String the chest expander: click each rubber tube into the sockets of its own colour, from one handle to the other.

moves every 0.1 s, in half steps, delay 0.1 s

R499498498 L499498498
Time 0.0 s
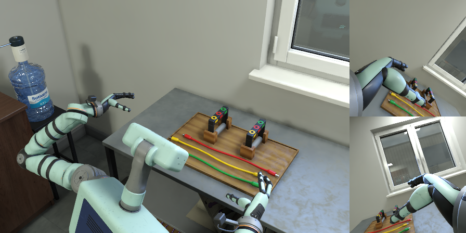C535 R546673419477523595586459531081t513490603i518589604m503590605e565737347 L456686543599516496496501400081t513510603i518411604m503411605e357728514

R497492497 L497492497
R495480497e489486487 L495480497e492476490
R493468494500500498500e480476481 L493468494500500498500e483454484
R492458492e474468478 L492456492e481442483
R493452494502500499500e474460478 L493450494502500499500e486434491
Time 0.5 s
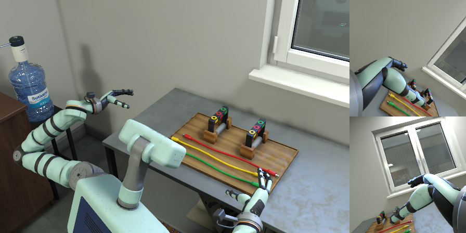C535 R545668418477523595585458531081t513490603i518589604m503590605e563733345 L455680542599515496496502400081t513510603i518411604m503411605e355723512

R499444498e477450476 L498444500e490430498
R502450500e478452480 L500450502e491436502
R500458500e479460485 L500458500e492444500
R499458498e479460485 L499458498e492446500
R499458498e479460483 L497458497e494448501
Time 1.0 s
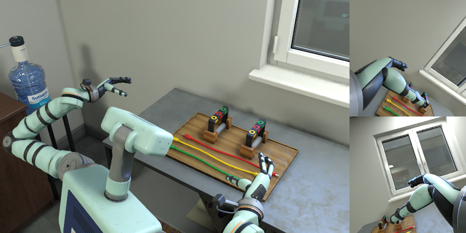C535 R544654418477522595585457531081t513490603i518589604m503590605e556720339 L455667542599515496496503400081t513510603i518411604m503411605e352706511

R499460498e481458483 L498458500e493448503
R500462498e483460486 L500462500e495452503
R500464500e484464488 L500466500e497458503
R500464500e482460488 L498464500e497456505
R498462500e481460485 L499462498e497454503
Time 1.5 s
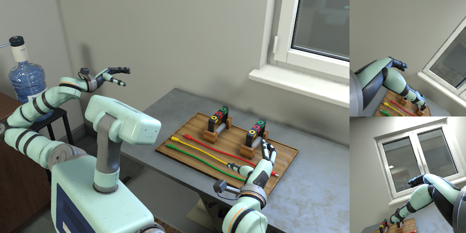C535 R545644418477522595585457530081t513490603i518589604m503590605e551709335 L455656542599515496496503400081t513510603i518411604m503411605e350693511

R498458500e481452483 L499458498e499450506
R500460500e483454484 L500458500500500502500e499452506
R502466500498502501500e485458486 L501464502e501458506
R502466500e483458486 L501466502e501462506
R502468500e479460483 L502468500e499462504
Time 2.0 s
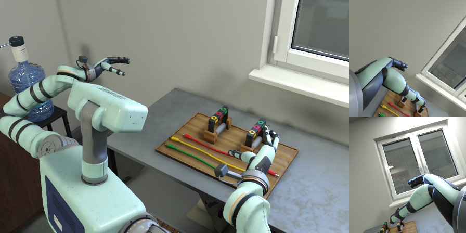C535 R545634419478523595586458530081t513490603i518589604m503590605e547697331 L456646542599516496496502400081t513510603i518411604m503411605e349681513

R502478500e481472483 L500480500e499472504
Re489484487 L500492500498498501500e503492507
R500498500500500502500
L500496500500500500500
hold
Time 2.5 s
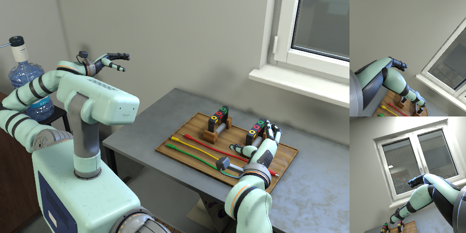C535 R546631419477523595586459530081t513490603i518589604m503590605e543691327 L456643543599516497496501400081t513510603i518411604m503411605e350675514

hold
hold
B505500503
R499496498 B516501511
B529501519
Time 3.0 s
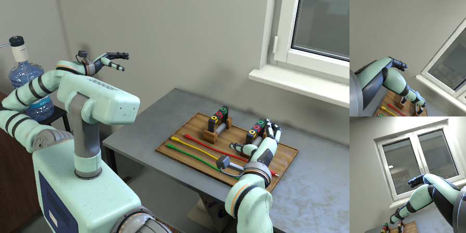C535 R546630420477522595585458531081t513490603i518589604m503590605e544691328 L455643543599516497497502400081t513510603i518411604m503411605e350676514

B541502526
B550503532
B556503537
B560503539
B560504539
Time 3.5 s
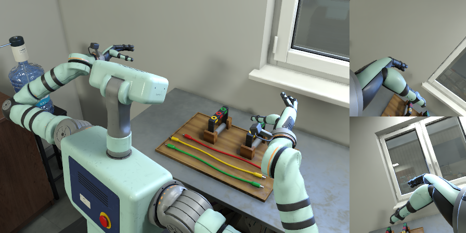C535 R565631452466523591581459541081t513490603i518589604m503590605e569691356 L460643564598516509509501400081t513510603i518411604m503411605e357675520

B557504537
B551503533
B543502528
B532501521
B519501512
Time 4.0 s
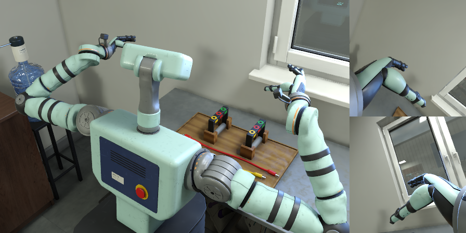C535 R578631486455523586576459550081t513490603i518589604m503590605e597691395 L461644584596516520521501402081t513510603i518411604m503411605e364676529

hold
hold
hold
hold
hold
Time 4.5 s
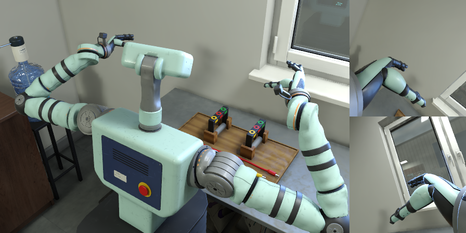C535 R578630490453522586575458552081t513490603i518589604m503590605e601691402 L459643586596516523523502403081t513510603i518411604m503411605e365676531

L505500505
hold
hold
R497496495 L497496495
R497498497501498502500
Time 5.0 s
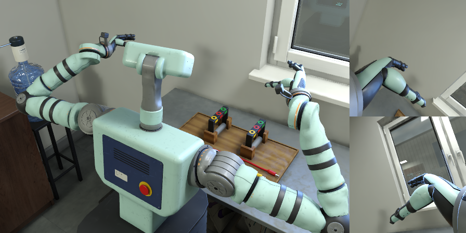C535 R579630491453523585575459552081t513490603i518589604m503590605e601691402 L460643587596516523523502403081t513510603i518411604m503411605e365675531

R493498503502494509500
R487498505504486517500e500508502
R478496505510476529500e496514501
R472492504513468540500e496522507
R469486501514460555500e497528514
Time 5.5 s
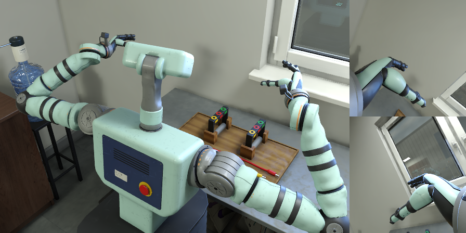C535 R575630492439509579573469561081t513490603i518589604m503590605e600693402 L460643587596516523523501403081t513510603i518411604m503411605e365675531

R471482500517452570500e495536513
R481476494520444583500e491540514
R499470487521440597500e490546518
R524468485521436612500e487550522
R553476486521432624500e482552523
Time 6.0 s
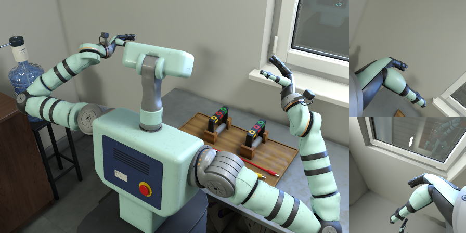C535 R570623491425449543549501587081t513490603i518589604m503590605e599703406 L460643587596516523523501403081t513510603i518411604m503411605e365675531

R586494493520430634500
R613524508520432644500
R627566527520434652500
R627614546517440656500e468558530
R608658564513448657500e467552527
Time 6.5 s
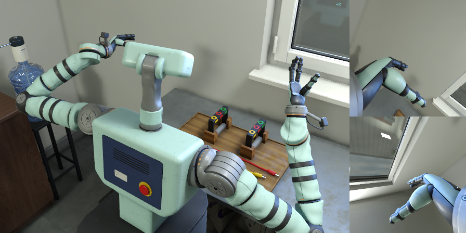C535 R603629492541409503472491595081t513490603i518589604m503590605e593718413 L460643587596516523523501403081t513510603i518411604m503411605e365675531

R573694574509458656500e467544525
R529718577504466651500e467540525
R486726569500478642500e471534526
R453718553494492630500e478526526
R428698535490502615500e480522524
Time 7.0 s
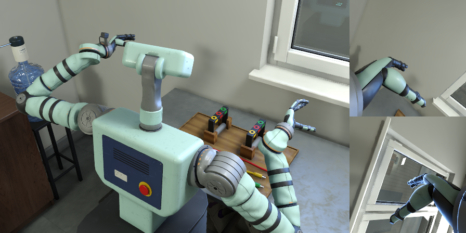C535 R615691513594523524492447584081t513490603i518589604m503590605e583731421 L460643587596516523523501403081t513510603i518411604m503411605e365675531

R412674515486510597500e478520524
R408646497481516580500e479518522
R413618486481518565500e481516520
R421592479482518551500e483516519
R431570478481516539500e484514517
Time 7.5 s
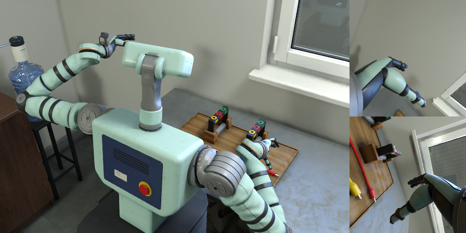C535 R590736514551586507538470587081t513490603i518589604m503590605e577736426 L460643587596516523523501403081t513510603i518411604m503411605e365675531

R447552481483512527500e484510515
R461536483488510518500e489508510
R475520486493508511500e492506506
R487506493497504505500e495504505
R497500497
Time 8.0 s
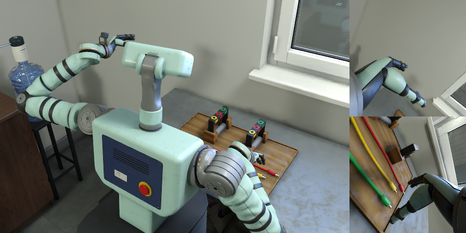C535 R577748510533594493551488585081t513490603i518589604m503590605e573739429 L460643587596516523523501403081t513510603i518411604m503411605e365675531

hold
hold
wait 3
R501494496
hold
hold
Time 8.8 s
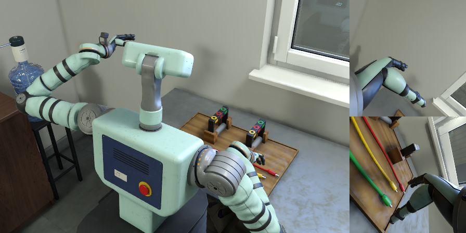C535 R577748510533594492551489585081t513490603i518589604m503590605e573739429 L460643587596516523523501403081t513510603i518411604m503411605e365675531

hold
L499498498
L497510503501498506500
L495536513502494519500e500510502
L490568524503492531500e501518502
L484598533504490546500e501520502
R500498498 L478628534502492562500e504528499
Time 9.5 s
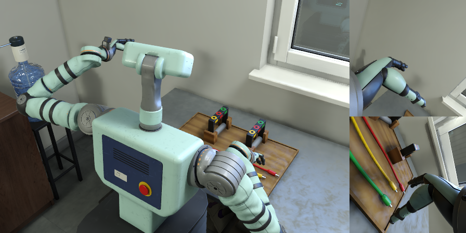C535 R577748510533594492551489585081t513490603i518589604m503590605e573739429 L459653591592528526526506404081t513510603i518411604m503411605e365678531

L468652530501494574500e502540499
L456664523498494578500e505554495
L445672516494494577500e516582493
L451672507490496571500e529614490
L477672493485502564500e557634495
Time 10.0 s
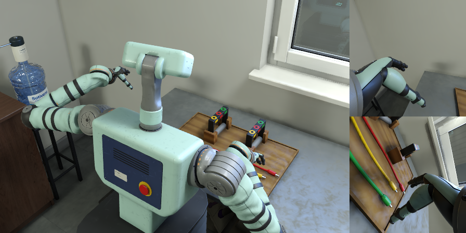C535 R577748510533594492551489585081t513490603i518589604m503590605e573739429 L447698600553579531521523405081t513510603i518411604m503410605e367693529

L522662474481510557500e584646499
L572642457481522553500e614642506
L612610442484534550500e635626511
L635570433489542547500e647602512
L642534428496546542500e648576508
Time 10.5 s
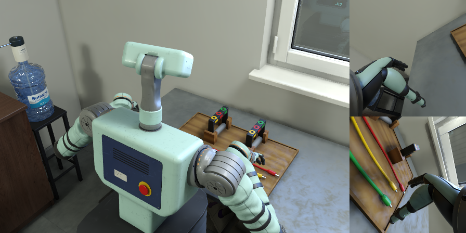C535 R577748510533594492551489585081t513490603i518589604m503590605e573739429 L456741591506599515494515401081t513510603i518411604m503410605e393732529

L634504428504546536500e639552504
L614484434508542528500e619534501
L588476447509534523500e595520499
L560478461507524514500
L532484477504512507500
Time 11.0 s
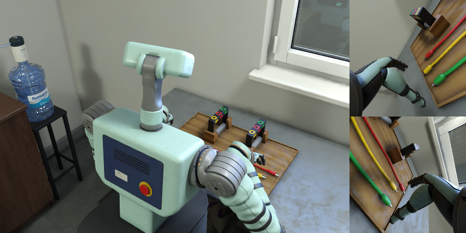C535 R577748509533594492551489585081t513490603i518589604m503590605e573739429 L489742573480595523452511413081t513510603i518411604m503410605e428745529

L511492490501504502500
hold
hold
hold
hold
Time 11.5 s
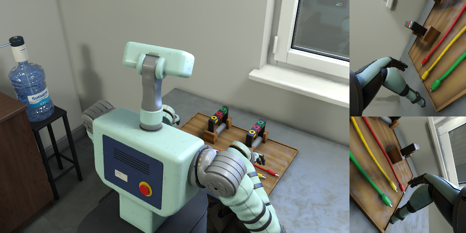C535 R577748509533594492551489585081t513490603i518589604m503590605e573739429 L494741571478594526447511416081t513510603i518411604m503410605e433746529

L498496500
L496494499
hold
L499498498
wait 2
R499500498t500505501i500495501m500494500 L498504500t500495501i500505501m500506500
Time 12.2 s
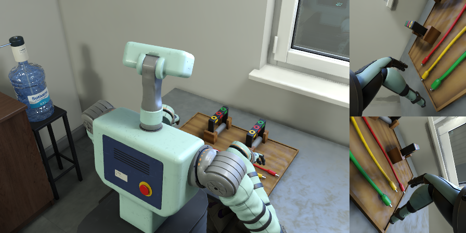C535 R577748509533594492551489585081t513490603i518589604m503590605e573739429 L493740571478594526447511416081t513510603i518411604m503410605e433746529

R499504498t500511501i500489501m500489500 L498512500t500489501i500511501m500511500
R498506500i500488501m500488500 L499516498i500512501m500512500
R498506500t500512500i500488500m500488500 L499516498t500488500i500512500m500512500
R499506498t500512500i500489500m500488500 L500516498t500488500i500511500m500512500
R499506498t500512500i500489500m500488500 L498516500t500488500i500511500m500512500
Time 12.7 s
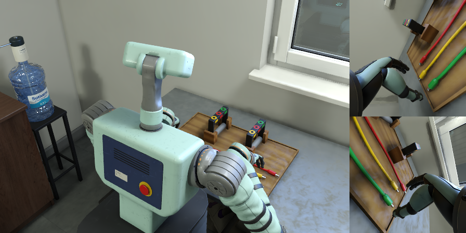C535 R577749509533594492551489585063t513501604i518576606m503577605e573739428 L493744570478594526447511416063t513499605i518424606m503423605e430746529

R499506498t500513500i500489500m500488500 L498516500t500487500i500511500m500512500
R498506500t500505500i500498500m500499500 L500516498t500496500i500502500m500501500
R498508500t499500500i500498500m500499500 L499514498t499500500i500502500m500501500
R500508498t500503500i500497500m500497500 L498514500t500497500i500503500m500503500
R500506498i500495499m500497499 L500516500i500505499m500503499
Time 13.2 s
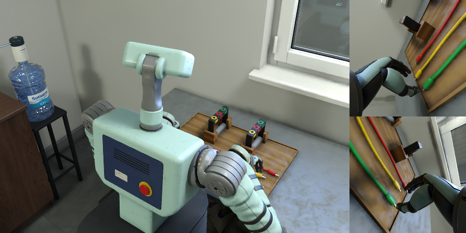C535 R577752509533594492551489585040t513514605i518565606m503566605e574739427 L493749571478594526447511416040t513487605i518435606m504434605e426745530

R498508500t500501500i500498500m500498500 L499516498t500499500i500502500m500502500
R498510500500500502500t500501500i500498500m500499500 L499516498t500498500i500502500m500501500
R499510498t500506499i500496500m500497500 L499516498t500494499i500504500m500503500
R499510498t500502500i500499500m500499500 L499514498t500498500i500501500m500501500e488494509
R498510500i500501500m500499500 L500514500i500499500m500501500
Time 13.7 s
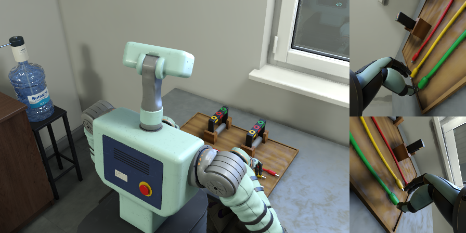C535 R577755509532594492551490585034t513516605i518561605m504563605e574738425 L493754571478594526447511416033t513484605i518439605m504437605e423744530

R498512500t500498500 L500516500t500502500
R499512498 L499516498
R499514498 L499514498
R499514498 L498514500
R500514498 L498516500
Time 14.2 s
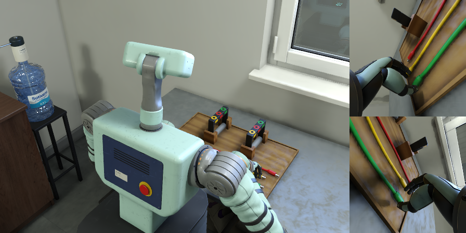C535 R577760509532594492551490585032t513517604i518561605m504561605e574738424 L494759570478594526447511416031t513483604i518439605m504439605e420743531

R500514500t500503500i500497500m500497500e509494498 L500516498t500497500i500503500m500503500
R498514500i500498500m500499500 L500514498i500502500m500501500
R499514498t501507499i500495499m500498499 L498514500t501493499i500505499m500502499
R499508498t500501500i500499500m499500500 L498508500t500499500i500501500m500501500
Rt501505500i500496500m500498500 Lt501495499i500504499m500502499
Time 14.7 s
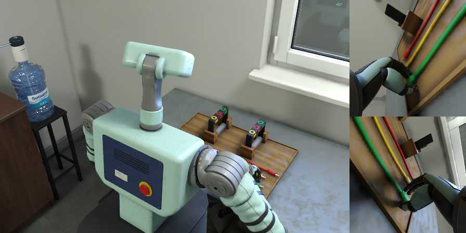C535 R577764509532594492551490585027t512520604i518559605m504560605e575737423 L494764570478594526447511416026t512480604i518441605m504440605e418743532

Rt501507499i500495499m500497500 Lt501493499i500505499m500503500
Rt502511498i500492498m500495499 Lt502489498i500508498m500504499
Rt502512497i500492498m500495499
Rt502510498m500496499 Lt502491498i500505499m500504499
Ri500494498 Li500506499
